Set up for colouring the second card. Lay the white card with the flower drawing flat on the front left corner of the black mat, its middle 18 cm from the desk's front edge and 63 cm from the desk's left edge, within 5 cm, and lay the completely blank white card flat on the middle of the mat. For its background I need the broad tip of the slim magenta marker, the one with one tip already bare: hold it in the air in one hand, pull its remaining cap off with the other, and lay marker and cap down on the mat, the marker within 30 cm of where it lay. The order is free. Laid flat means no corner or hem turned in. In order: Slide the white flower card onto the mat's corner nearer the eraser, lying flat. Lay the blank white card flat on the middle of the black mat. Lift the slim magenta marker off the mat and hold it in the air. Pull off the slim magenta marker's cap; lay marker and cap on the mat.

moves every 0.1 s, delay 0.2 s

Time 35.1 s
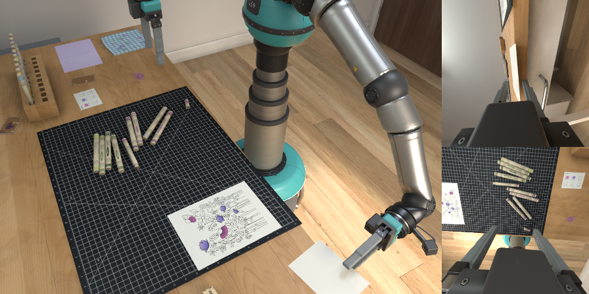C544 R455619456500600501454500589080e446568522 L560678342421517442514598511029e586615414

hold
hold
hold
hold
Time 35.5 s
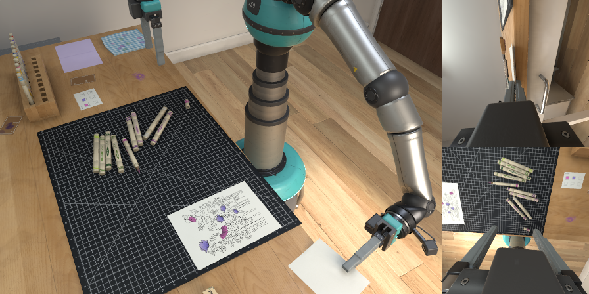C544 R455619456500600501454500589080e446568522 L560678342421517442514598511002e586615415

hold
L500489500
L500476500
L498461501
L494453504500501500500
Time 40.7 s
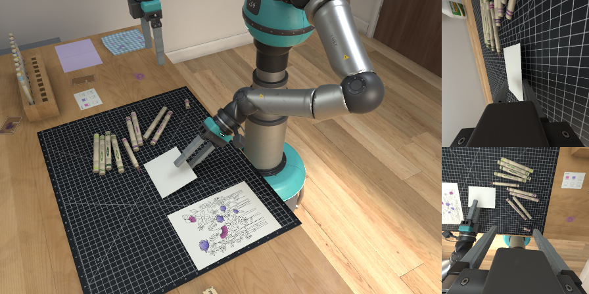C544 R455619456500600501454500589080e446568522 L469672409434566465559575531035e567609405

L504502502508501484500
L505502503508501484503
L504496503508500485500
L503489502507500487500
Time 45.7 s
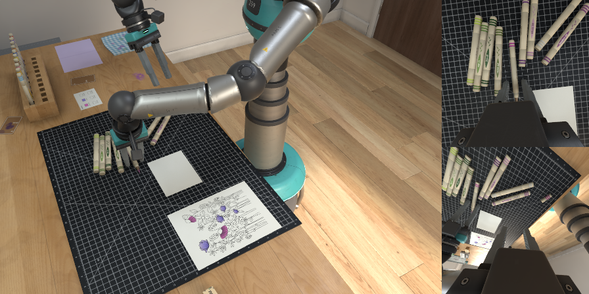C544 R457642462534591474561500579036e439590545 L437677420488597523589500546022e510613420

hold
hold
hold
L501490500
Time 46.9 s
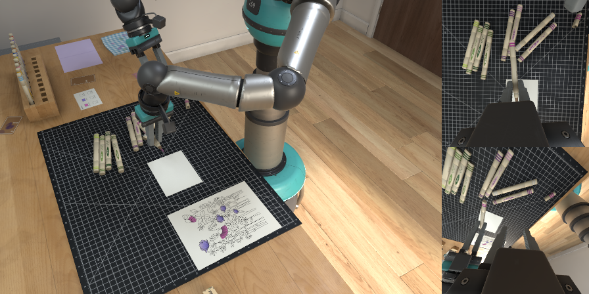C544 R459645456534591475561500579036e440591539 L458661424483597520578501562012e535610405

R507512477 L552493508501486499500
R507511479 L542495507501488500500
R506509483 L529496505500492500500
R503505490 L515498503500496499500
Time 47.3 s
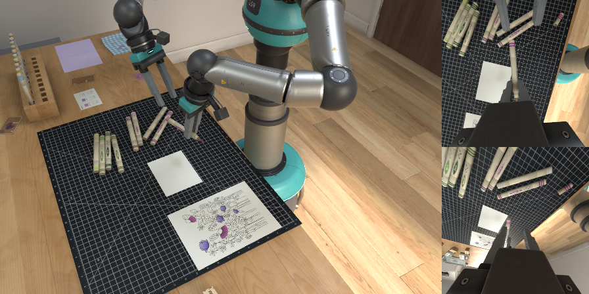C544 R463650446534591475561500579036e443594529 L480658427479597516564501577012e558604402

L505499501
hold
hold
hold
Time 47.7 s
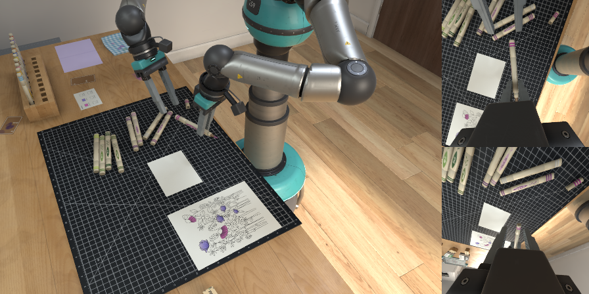C544 R463651444534591474561500579036e444594527 L484658428480597516561500579012e561602401

hold
R505504498
R510509497
R513512496
R513512496e502502497
R510512496
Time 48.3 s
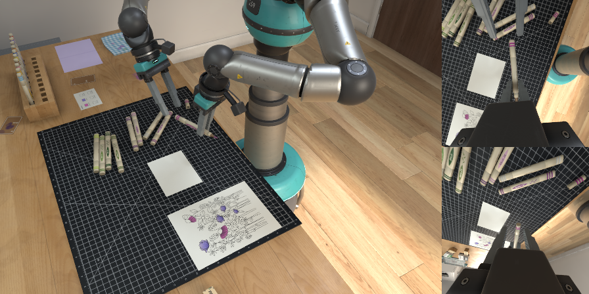C544 R466654443533591474561500579036e444596526 L484658428480597516561500579012e561602401

R506510496
R503506498
hold
hold
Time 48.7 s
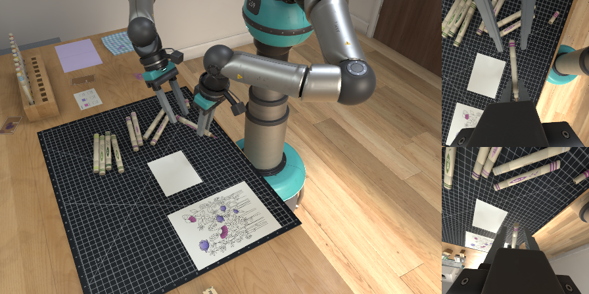C544 R470658441534591474561500579036e445597524 L484658428480597516561500579012e561602401

R500500500500500500464
hold
hold
hold
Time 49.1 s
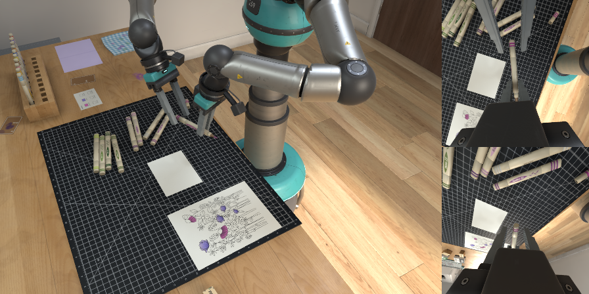C544 R470658441533591474561500579030e445597524 L484658428480597516561500579012e561602401

hold
hold
hold
hold
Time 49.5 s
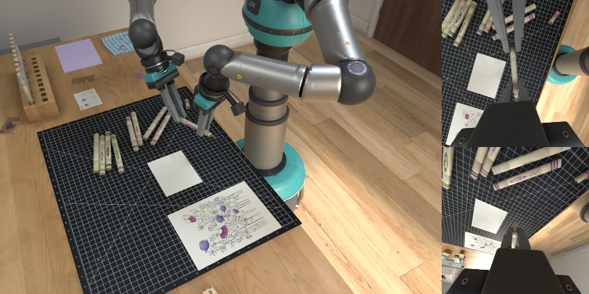C544 R470658441534591474561500579012e445597524 L484658428480597515561500579012e561602401

R495500504 L501500499
R490500508 L503500497
R485501511 L506501494
R486500511 L506500495
R488500510 L505500496
R489500509 L504500497
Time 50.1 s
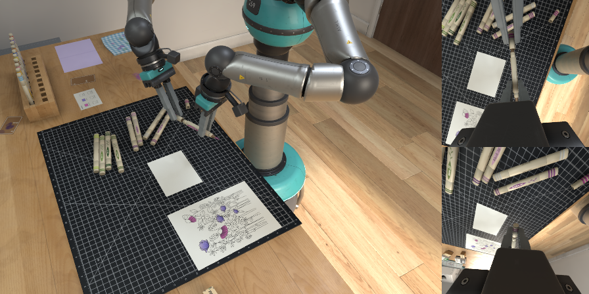C544 R466658444533591474561500579012e444597528 L485658427480597516561500579012e563601401

R494500505
hold
R500500500
hold
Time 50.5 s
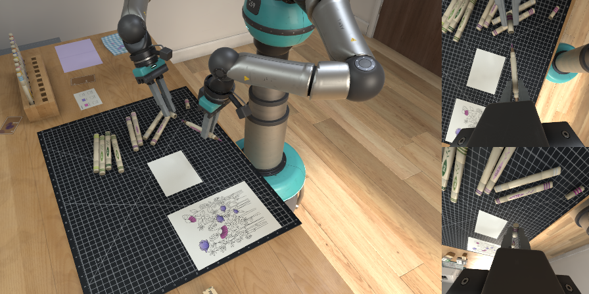C544 R462658447534591474561500579012e443597530 L486658426480597516561500579012e565600401

R500501500 L500501500
R501508500 L501508500
R503517501 L502516501
R506527502 L502525501
R507532502 L502530501
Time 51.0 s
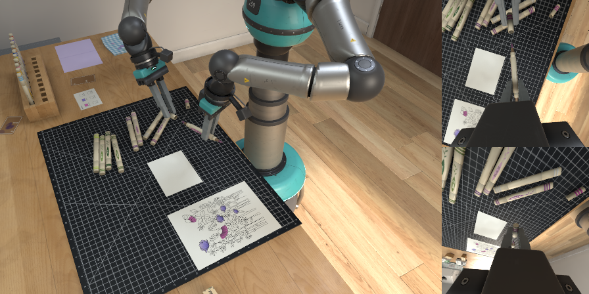C544 R463662448534591474561500579012e443599530 L487661426480597516561500579012e565601402

R505528501 L502526501
R502520501 L501518501
R501514501 L501513501
R501512500 L501511500
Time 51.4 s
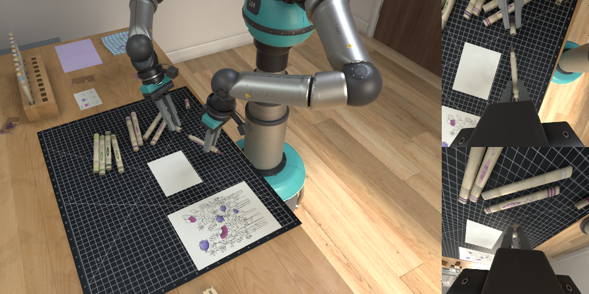C544 R465674448534591474561500579012e445605530 L487672426480597516561500579012e565604402

R500511500 L500510499
R500510500 L500510500
R500506500 L500506501
L500502500
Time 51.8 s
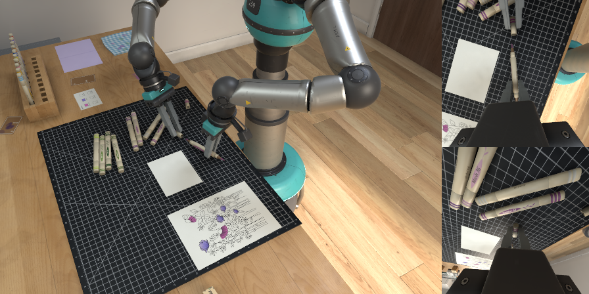C544 R465678448534591474561500579012e446607529 L488677426480597516561500579012e565606403

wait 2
R500501501
R500500500500501500512 L500500500500500500512
R500499500
hold
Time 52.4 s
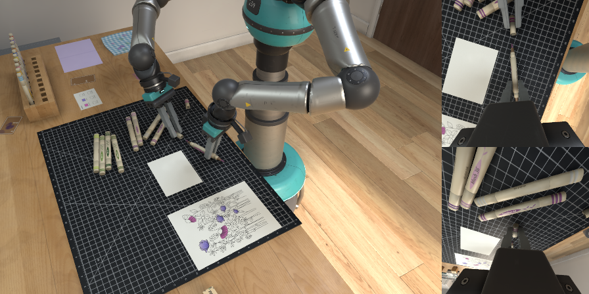C544 R465678448533591474561500579012e446607530 L488677426480597516561500579013e565606403

hold
R500498500 L500499500
R499492501 L500492500
R499484502500500500505 L501483499500500500506
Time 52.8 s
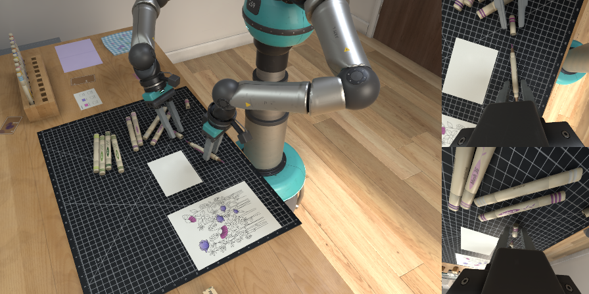C544 R465678448533591474562500579024e446607530 L488677426480597515561500579024e565606403

R498474504 L503474497
R497468508500500500517 L505469493500500500518
R496468512 L507468490
R496471516500499499516 L509471487500500500515
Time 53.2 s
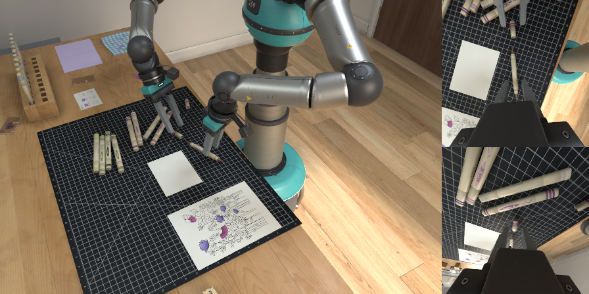C544 R464670450533591474562500579033e443602533 L489669425480597515561500579034e567601402

R496472518 L511472485
R496473518500500500510 L511473485501500500510
R497477515 L510478487
R498483511 L507484490
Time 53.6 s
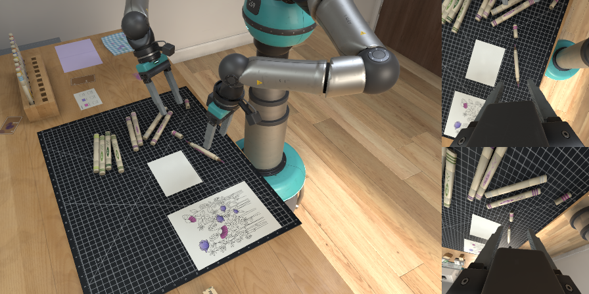C544 R463657457534590474561500579058e440596541 L493656420479597516561500579058e573592402

R499491506 L503491495
hold
hold
hold
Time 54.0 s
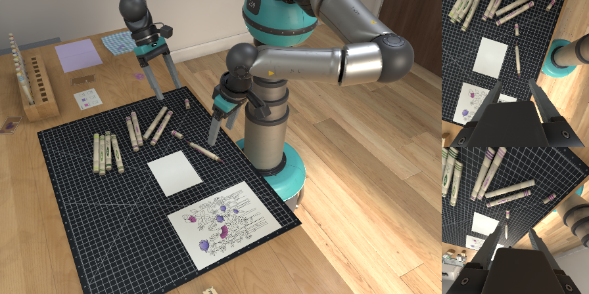C544 R462651461533591474561500579060e440593544 L495650416479596516561500579060e575589402

hold
hold
hold
hold
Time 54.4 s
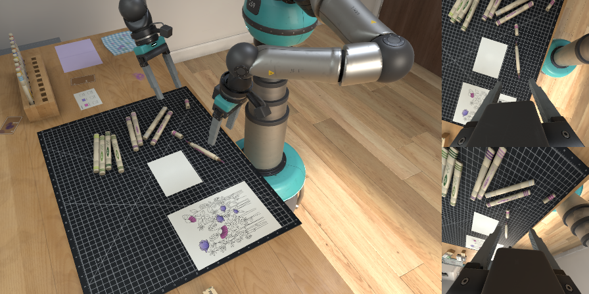C544 R462651461533591474561500579060e440593544 L495650416479596516561500579060e575589402

hold
hold
hold
hold
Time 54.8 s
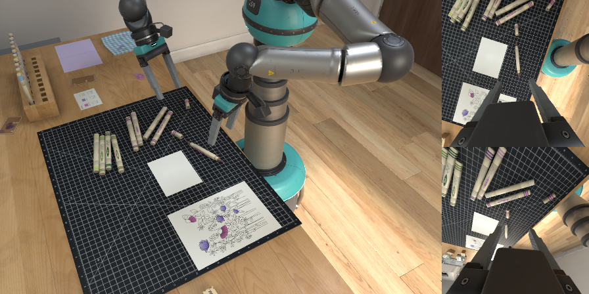C544 R462651461533591474561500579060e440593544 L495650416479596516561500579060e575589402

done
